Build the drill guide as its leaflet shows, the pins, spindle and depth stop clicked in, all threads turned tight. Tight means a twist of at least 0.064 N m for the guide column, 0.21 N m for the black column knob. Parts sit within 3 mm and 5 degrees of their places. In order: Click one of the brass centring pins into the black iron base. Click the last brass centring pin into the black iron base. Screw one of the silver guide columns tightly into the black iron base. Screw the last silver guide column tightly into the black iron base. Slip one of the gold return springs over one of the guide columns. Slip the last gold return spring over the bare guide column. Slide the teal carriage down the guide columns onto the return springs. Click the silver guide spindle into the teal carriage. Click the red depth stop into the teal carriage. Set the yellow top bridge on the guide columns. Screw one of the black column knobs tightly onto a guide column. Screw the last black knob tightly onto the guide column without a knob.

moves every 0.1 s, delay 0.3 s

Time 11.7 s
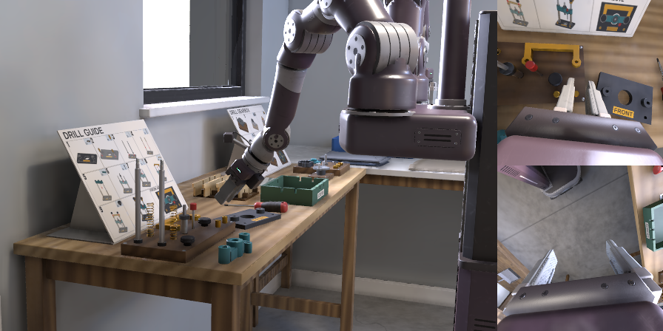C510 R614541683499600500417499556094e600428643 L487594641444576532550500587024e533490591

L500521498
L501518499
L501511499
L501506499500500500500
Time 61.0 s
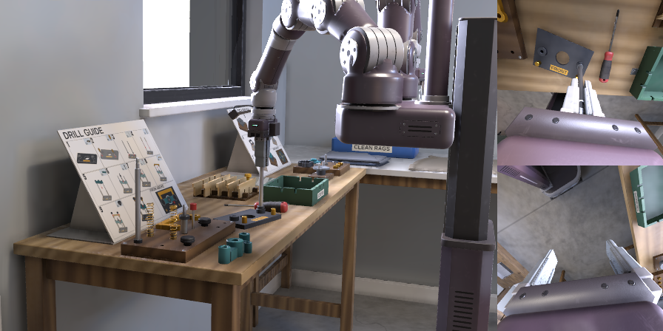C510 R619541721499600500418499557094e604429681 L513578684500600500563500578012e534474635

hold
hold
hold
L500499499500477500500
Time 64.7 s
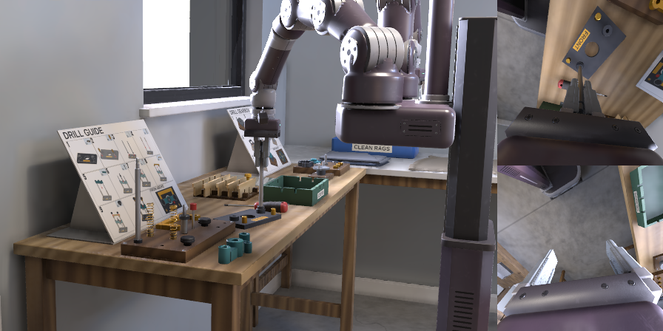C510 R619541721499600500418499557094e604429681 L513578684501600500408500540012e533474636

L501500498499557501500
L501500498500557501500
L501500498500558500500
L501500498500558500500
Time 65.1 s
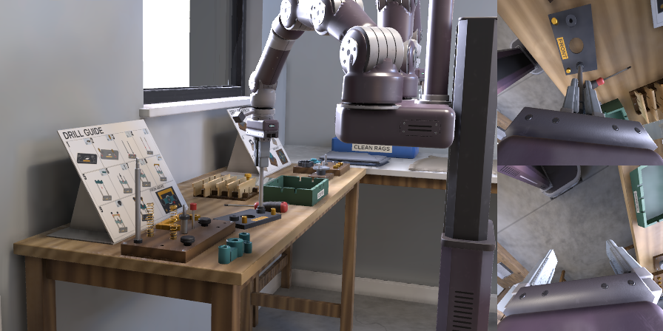C510 R619541721499600500418499557094e604429681 L513578684500600500467500595012e533474636

L501500498500557500500
L501500498499554500500
L500500498499539500500
L500500499500521500500
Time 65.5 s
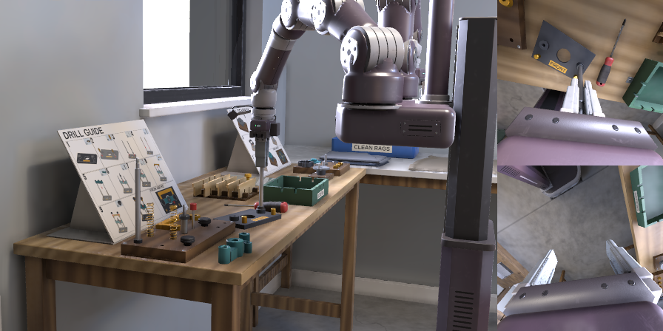C510 R619541721499600500418499557094e604429681 L513578684500600500548500587012e533474636

L500500499500509501500
hold
hold
L500500499499500500515
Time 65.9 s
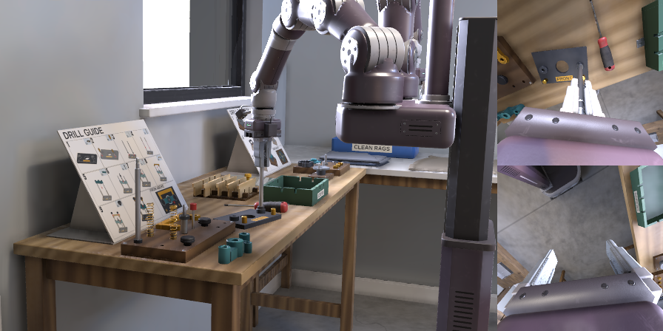C510 R619541721499600500418499557094e604429681 L513578684500600500583500556012e533474636

hold
hold
hold
L500497499
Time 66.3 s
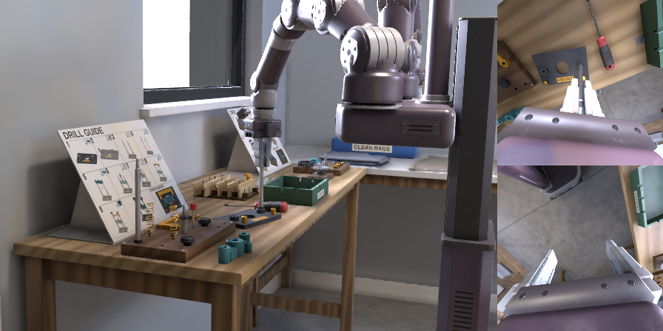C510 R619541721499600500418499557094e604429681 L513578684500600500584500555026e533474636

L500490498
L500481498
L500468498
L501457497500499500500
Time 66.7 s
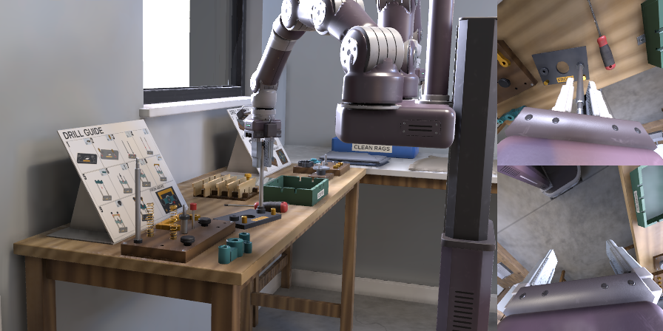C510 R619541721499600500418499557094e604429681 L513578684500600500584500555027e534473636

L500457489500491500500
L499465479500482500500
L495479469500469500500
L490490464500457499500
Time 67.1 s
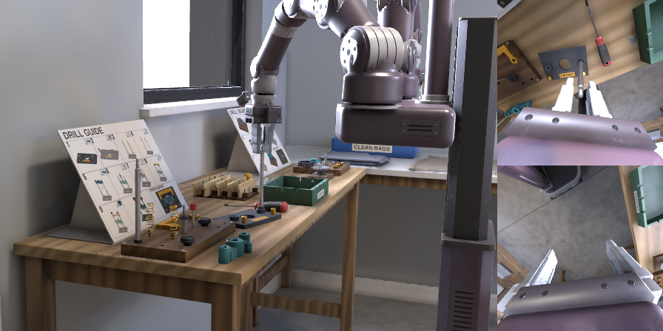C510 R619541721499600500418499557094e604429681 L513564683500600500583500556027e535462631

L485496468500451499500
L481498475499449499500
L478499482499449500500
L477499484500449500500
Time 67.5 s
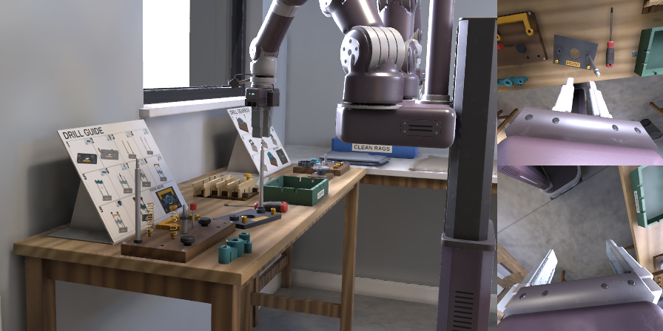C510 R619541721499600500418499557094e604429681 L510556671500600501545499589027e534453622

L477499483500450500500
L477498482500449500500
L477498481500449500500
L478499479500449500500
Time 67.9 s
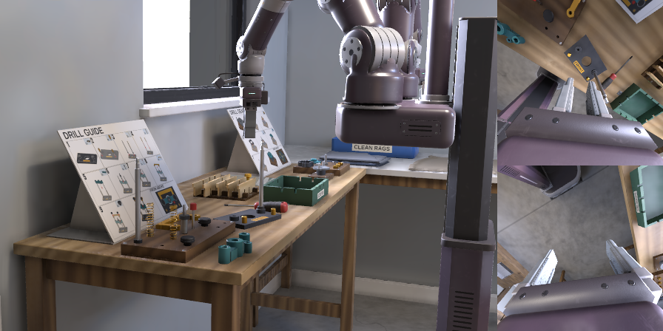C510 R619541721499600500418499557094e604429681 L501555663500600500472500596027e529452618

L479499477500448500500
L480498476500449501500
L481498475500449501500
L481498475500449500500
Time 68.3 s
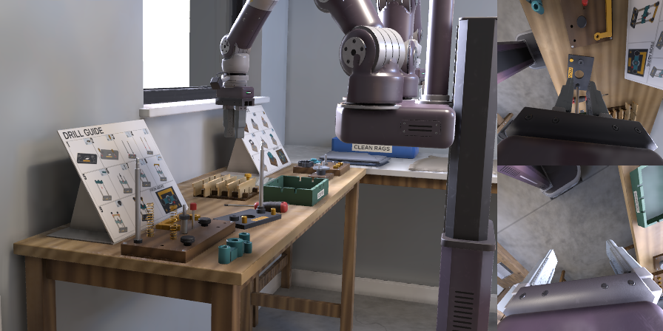C510 R619541721499600500418499557094e604429681 L491555655501600500414500551027e524452614

L481498475500448500500
L481499474500448500504
L482499474500448500500
L482498475500448500500
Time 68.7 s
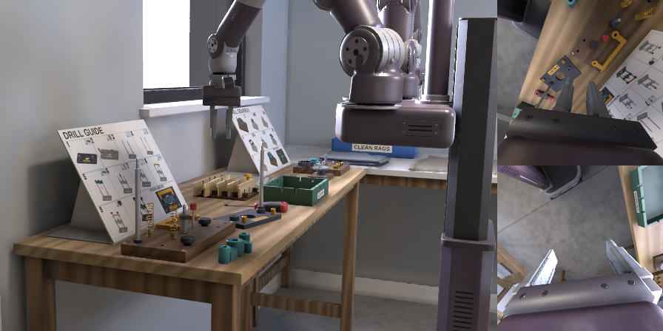C510 R619541721499600500418499557094e604429681 L483555645500600501403500478027e520451608

L481498475500448500500
L481498474500449500500
L482499474500449500500
L482499475500449501500
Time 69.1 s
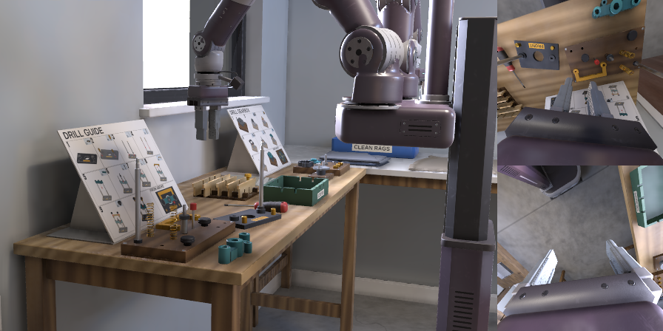C510 R619541721499600500418499557094e604429681 L475554634500600500446500416031e516450602

L481498475500449501500
L481498474500448500500
L483498474500448500500
L485499473500449500500
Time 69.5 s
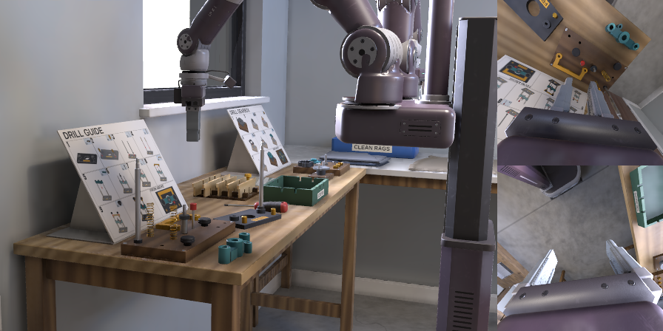C510 R619541721499600500418499557094e604429681 L467554624500600500518500402031e512451597

L486498473500449501500
L488498472500449501500
L490498472500449501500
L491499472500449500500
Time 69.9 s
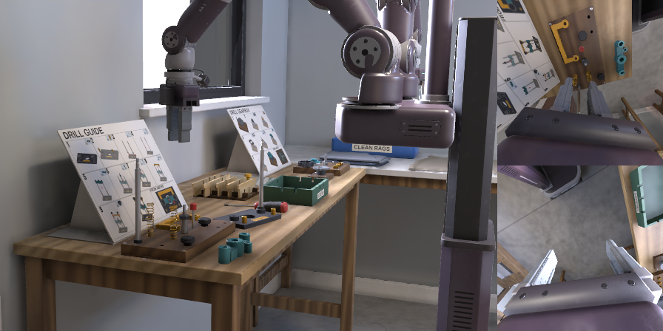C510 R619541721499600500418499557094e604429681 L460554613501600500581500441031e509451591

L490499473500449500500
L488498474500449500500
L481498477499450501500
L474500479499453501500
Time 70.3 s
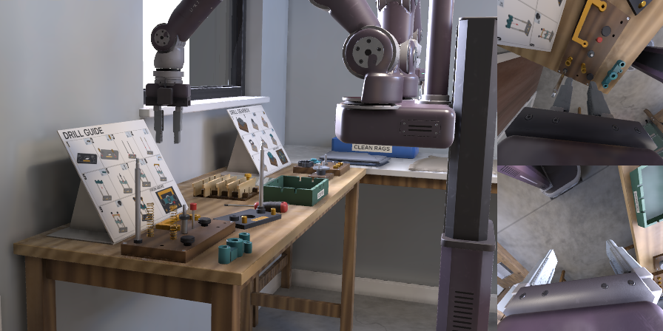C510 R619541721499600500418499557094e604429681 L456553601500600500599500513031e506452585

L473504485500463500500
L477507490500475500500
L487508495500486501500
L496507498
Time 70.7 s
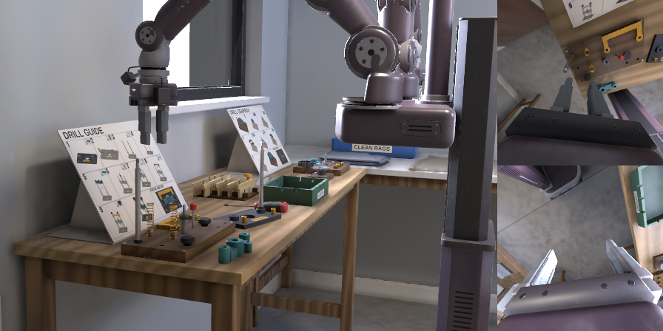C510 R619541721499600500418499557094e604429681 L447553592500600500567500574031e501456580

hold
hold
L500499500
L500500500
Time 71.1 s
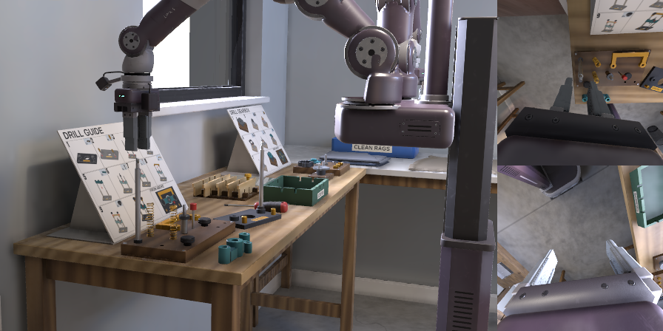C510 R619541721499600500418499557094e604429681 L442557590500600500553500585031e498460580

hold
L500504500
L499509500
L499518500
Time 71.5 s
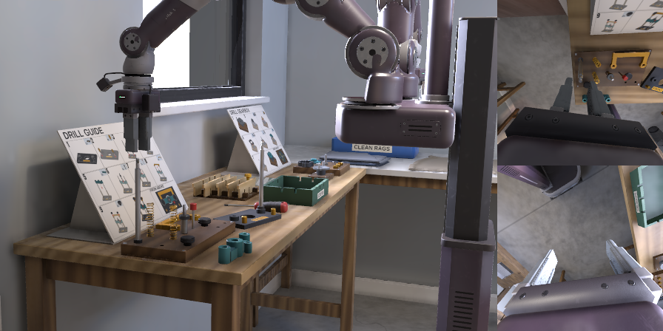C510 R619541721499600500418499557094e604429681 L442557590500600500553500585031e498460580

L499525500500501500500
L500531500
L500532500
L501528499
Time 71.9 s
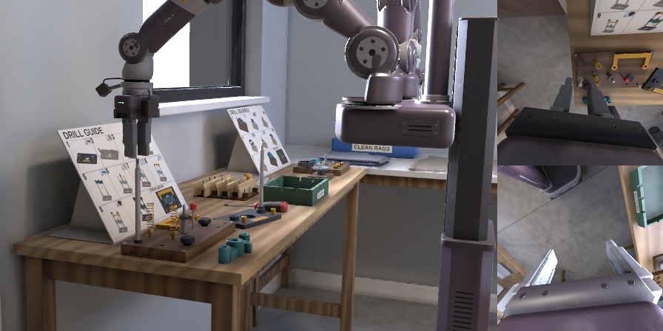C510 R619541721499600500418499557094e604429681 L441562591500600500554500584031e496465581

L501522499
L501513499
L501507499
hold
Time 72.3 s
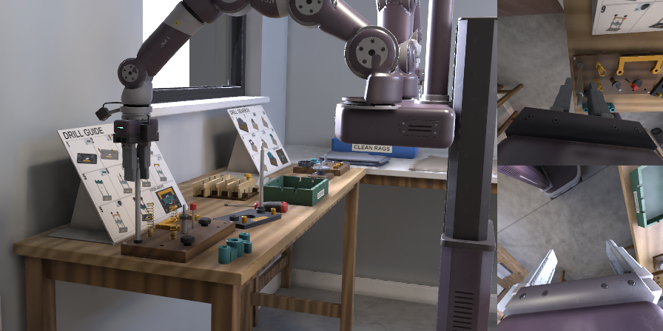C510 R619541721499600500418499557094e604429681 L441575591500600500554500584031e492473581

hold
L501499500500500500470
hold
hold
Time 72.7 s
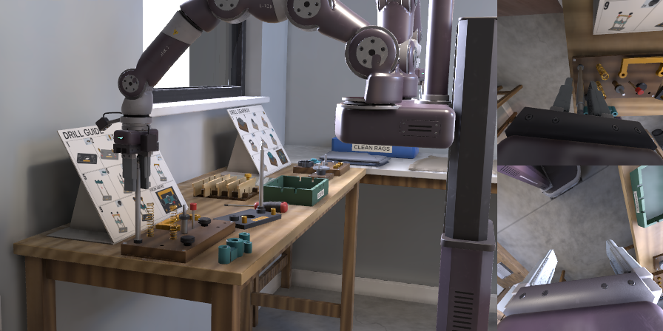C510 R619541721499600500418499557094e604429681 L441578591500600500554500584031e492474581

hold
hold
L501497499
L501494499
L501487499
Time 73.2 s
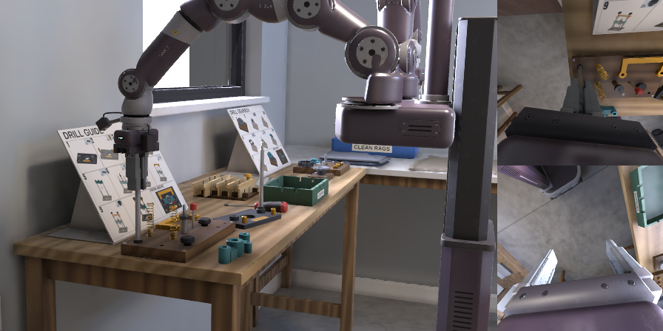C510 R619541721499600500418499557094e604429681 L441578591500600500554500584012e492475581

L501481499
L501481499
L501485499
L501491499
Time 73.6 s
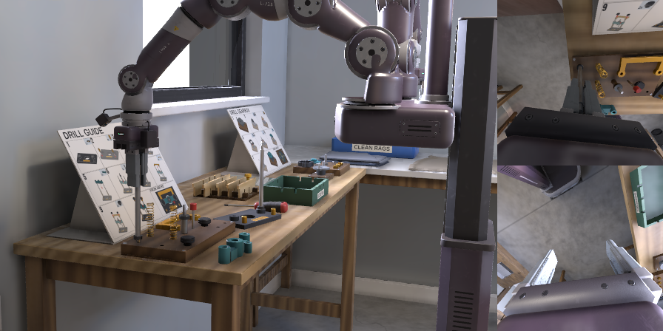C510 R619541721499600500418499557094e604429681 L441574591500600500554500584012e493471581

hold
hold
hold
hold
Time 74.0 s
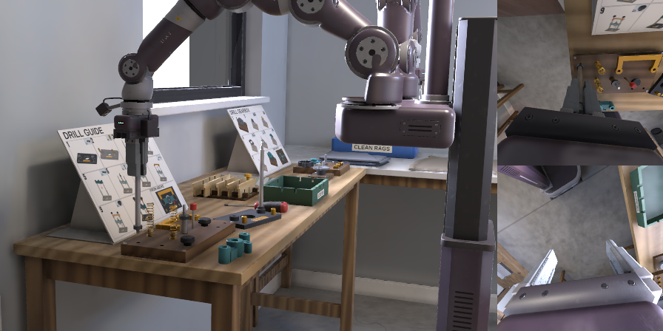C510 R619541721499600500418499557094e604429681 L441570591500600500554500584012e494469581

hold
L501498500
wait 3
L502490499
L502480499
L502467501
L504459505500501500500
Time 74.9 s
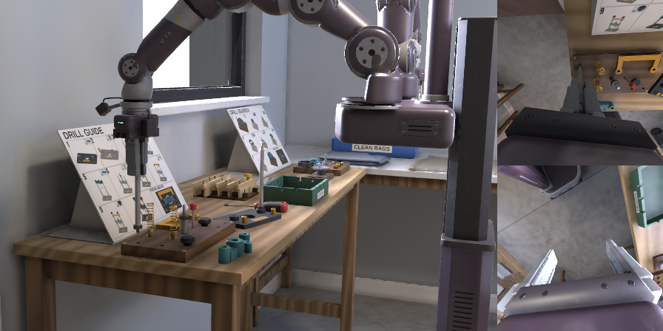C510 R619541721499600500418499557094e604429681 L441569591500600500554500584012e495468581

L513463517500505500500
L521474531500508500500
L528487545500512500500
L533497552500514499500
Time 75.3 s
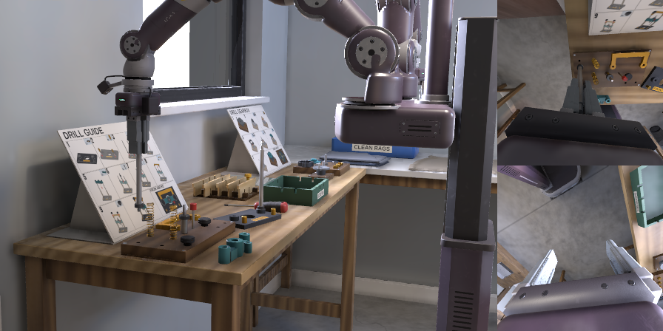C510 R619541721499600500418499557094e604429681 L443555594500600500557500582012e500458582

L534502553500515499500
L532503548501514500500
L525504536501510500500
L516502523501506499500
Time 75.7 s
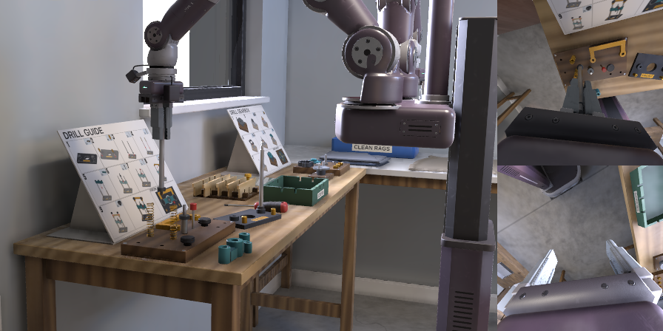C510 R619541721499600500418499557094e604429681 L456552615500600499571501570012e507454593

L508501511501503499500
hold
hold
hold
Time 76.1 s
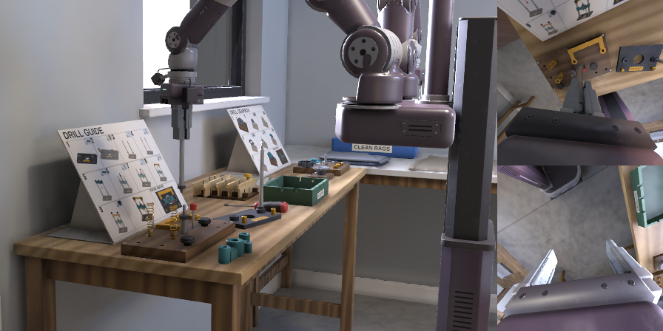C510 R619541721499600500418499557094e604429681 L463553626500600500578500562012e510454599

hold
hold
B499497500
B494487499
B488474499
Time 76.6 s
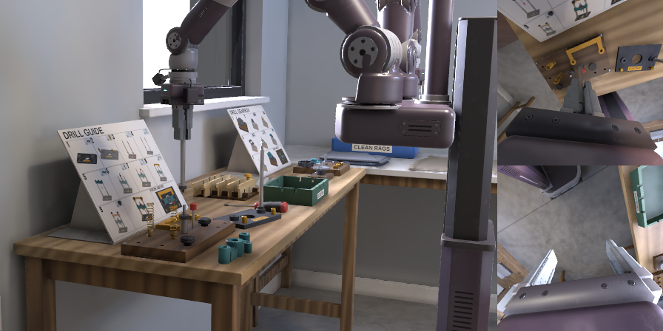C510 R619541721499600500418499557094e604429681 L463554626500600500578500562012e510454599

L504497502499500501500 B482461498
B478452497
B475447497
B475446497
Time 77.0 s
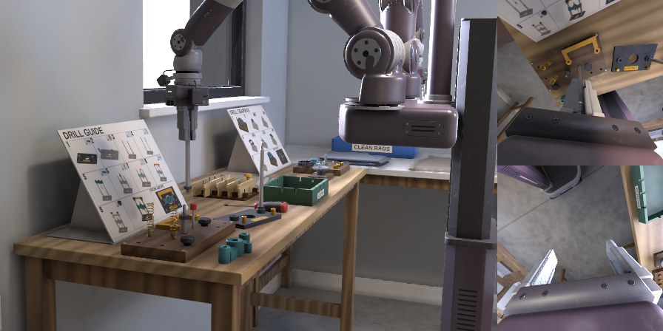C510 R626540727499600501418499557094e612429689 L469554633501600501579499562012e518453607

L499500498 B476450498
B480458498
B485468498
B491480499
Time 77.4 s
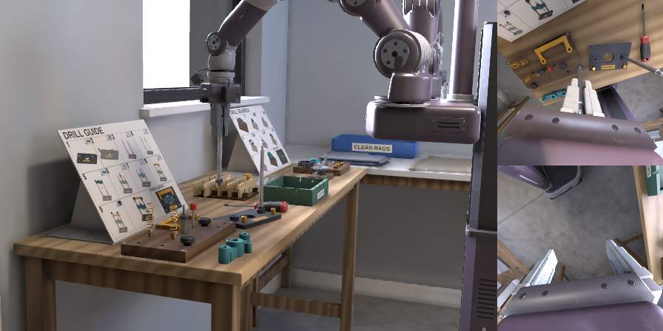C510 R646541747499600500418499558094e630429706 L488553654500600499579501561012e535454625

hold
hold
hold
hold
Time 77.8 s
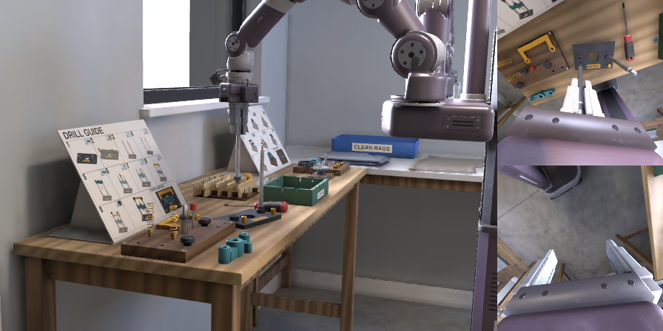C510 R654541754499600500418499558094e637428713 L496553661500600499579501561012e542454632

hold
hold
hold
hold
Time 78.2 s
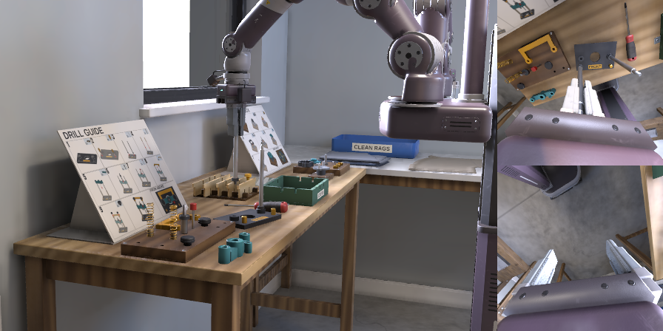C510 R652541753499600500418499558094e637429713 L495554660500600500579500561012e542454632

hold
hold
L501507499
L501517499
